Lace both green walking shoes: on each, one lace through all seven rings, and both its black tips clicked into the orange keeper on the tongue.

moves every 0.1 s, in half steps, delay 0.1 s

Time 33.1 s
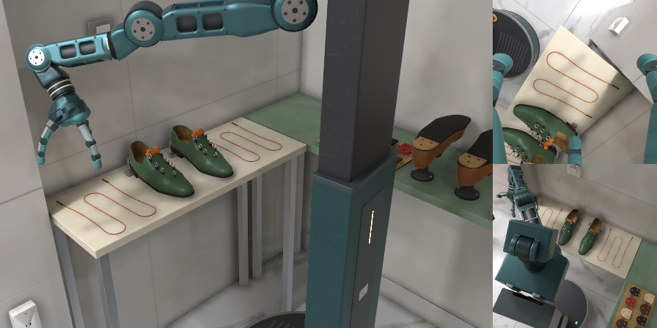C529 R392670570500600500422500562148t500416653i573542653m427542653e441592583

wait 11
R497502502503504501500
R494504506504508502500
R489508509507512503500
R485508514508518502500
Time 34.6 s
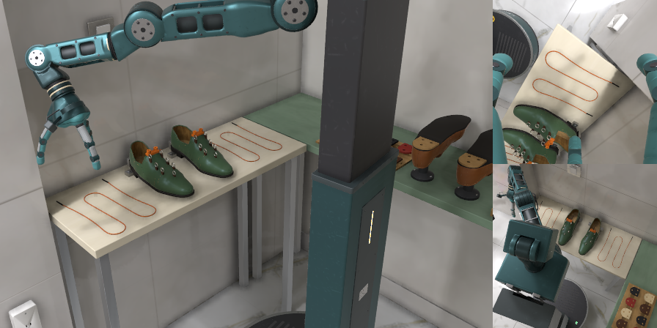C529 R391671571499600502424498565148t500416653i573542653m427542653e441593583

R482512516511524502500e509550503
R481510519512528504500e512546504
R481512519513534506500e515548505
R484510520512538507500
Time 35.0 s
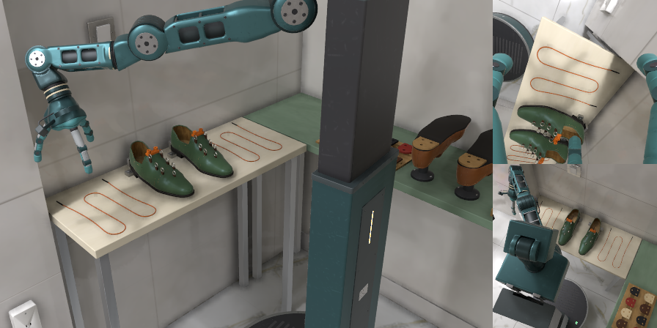C529 R387673574498599510437491577148t500416653i573542653m427542653e442601584

R491512520512542507500
R496508519510544505500
R504508517510546505500
R509506513509548506500
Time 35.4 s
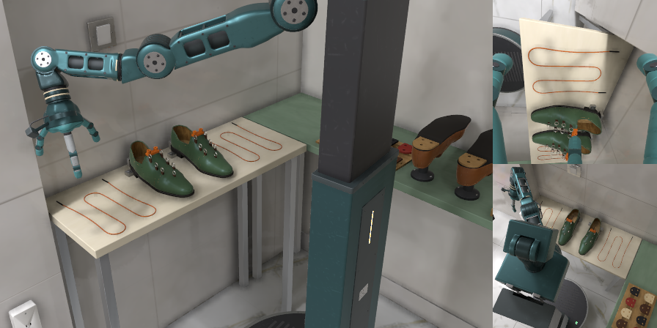C529 R386675579499598519463482591148t500416653i573542653m427542653e446613585

R516506511504548507500
R523502509502548506500
R528500506500548504500
R530498502498546504500
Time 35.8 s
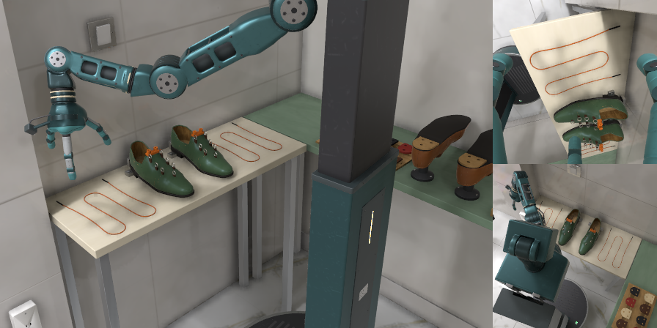C529 R390676581502598522497478598148t500416653i573542653m427542653e452626585

R532496498495542503500
R534496497495538503500
R533496495494534502500
R530496495494528502500
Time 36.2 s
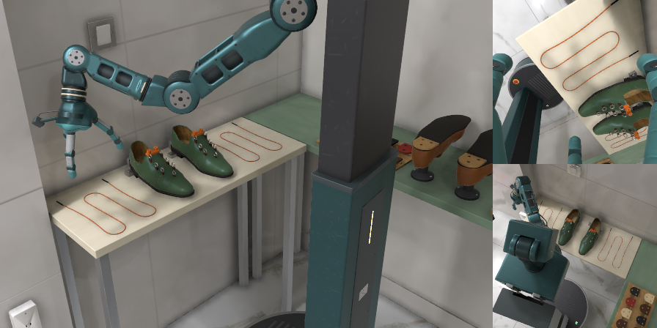C529 R396675580505598518526482595148t500416653i573542653m427542653e459636586

R524496494494524502500
R520498494496518500500
R514498496497512499500
R508498497498508501500
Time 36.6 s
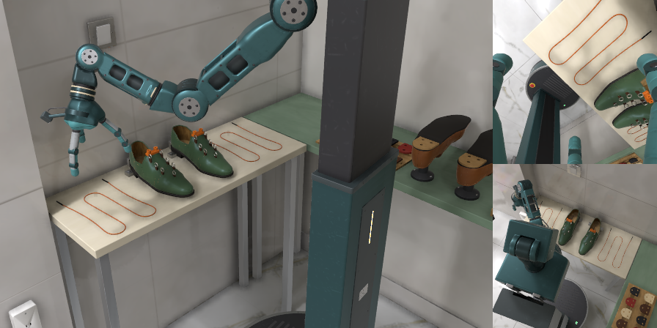C529 R401674579506599513541486590148t500416653i573542653m427542653e464642587

hold
R502500499500500500500
R500500500
hold
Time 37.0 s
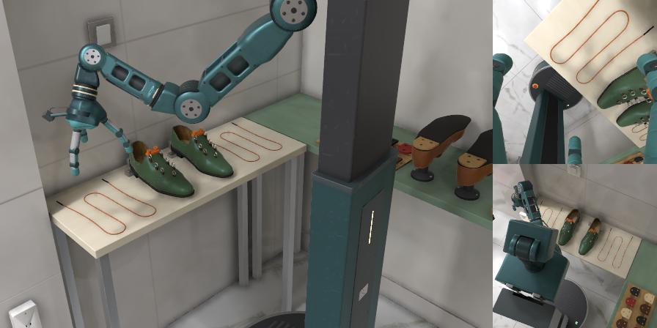C529 R402674579506599512543486589148t500416653i573542653m427542653e465643587

R500500504500502500500t500503500i497498500m503498500
R508500519500508507500t500509500i493496500m507496500
R515502538502518518500t500512500i490494500m510494500
R526504566502532529500t500510500i491495500m509495500
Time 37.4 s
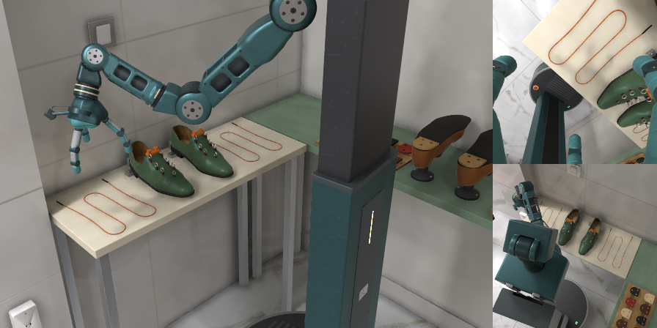C529 R402674581504599512546488588139t500423653i567539653m433539653e466644587

R536504589503544538500t500507500i491495500m509495500
R541504600504550543500t500505500i491495500m509495500
R541504600502550544500t500505500i491495500m509495500
R540504598502548544500t500506500i491495500m509495500
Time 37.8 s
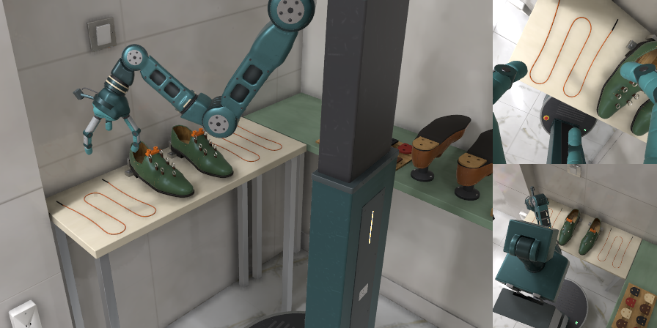C529 R409675599481597516572503569114t500433653i555532653m445532653e483656592

R535504591503546541500t500507500i490495500m509495500
R527504571502536532500t500508500i490494500m510494500
R519504547502524522500t500508500i490494500m510494500
R508502523502512511500t500508500i490494495m510494496
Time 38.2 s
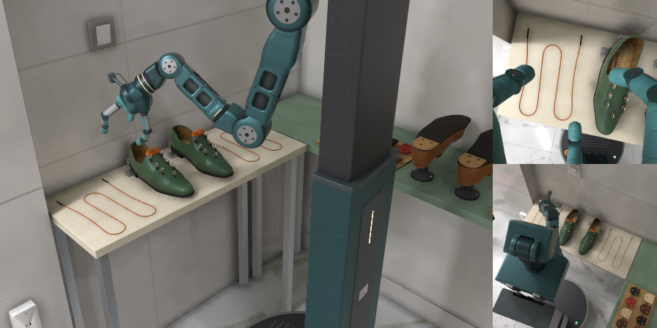C529 R415675616462589525586524546090t500442653i544525653m456525653e502665593

R503500508502504503500t500508500i490494490m510494490
Rt500508500i490494486m510494486
Rt500511495i490494489m510494488
Rt500512490i491495493m509495493
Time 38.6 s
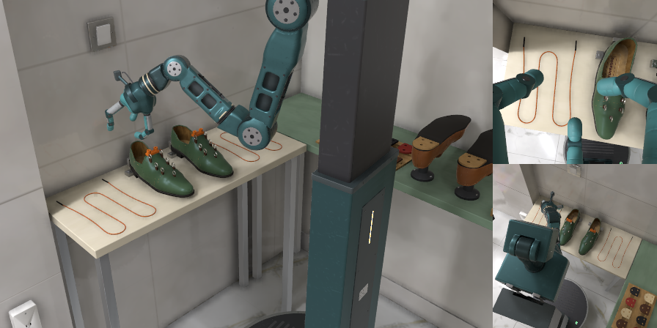C529 R415676618460588527586526543061t500452653i530517641m470517641e506666592

Rt500511487i491495497m509495497 B500500495
Rt500512489i491495499m509495499 B500500485
Rt500510493i490494500m510494500 B499500472
Rt500507497i496498500m504498500 B499500459
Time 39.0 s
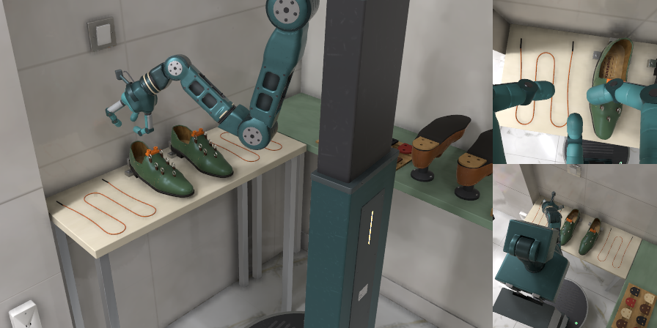C529 R417676621461588528587526542034t500469638i519511636m481511636e506666593

R501500502t500505499i496497500m504497500 B499500448
R502500503t500505500m503498500 B499500438
Rt500504500 B498500430
Rt500506500 B498500424
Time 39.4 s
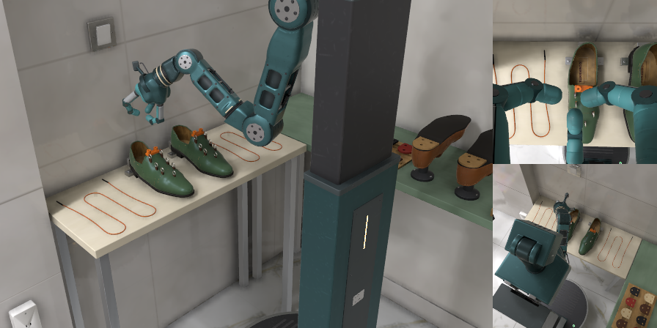C529 R426676639466588534593526528021t500476636i514508637m486508637e509666597

Rt500506500 B498500420
Rt500505500 B498500418
Rt500501500i499500500 B497500418
Rt500502498i495497497m504498497 B498500420
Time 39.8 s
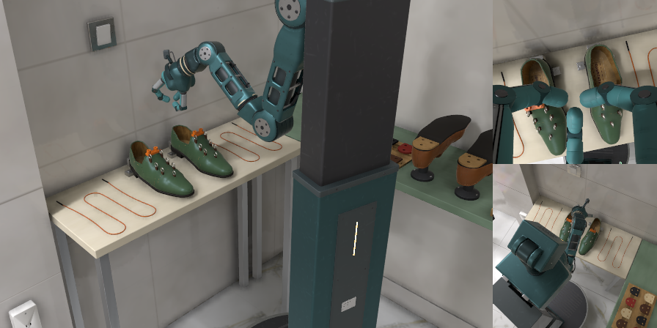C529 R444676663474588540596526506015t500483636i513508637m487507637e516666603

Rt500501500i499500500m501500500 B498500424
Rt500503499i497498498m503498498 B498500431
Rt500502501i502501501m498501501 B498500439
Rt500501501 B499500449
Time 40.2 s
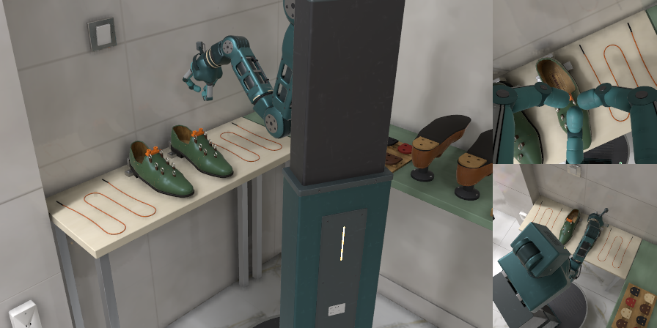C529 R466676681483588545596526486010t500485635i510506635m490506635e524666607

B499500461
B499500473
R497500499 B500500486
R496500498
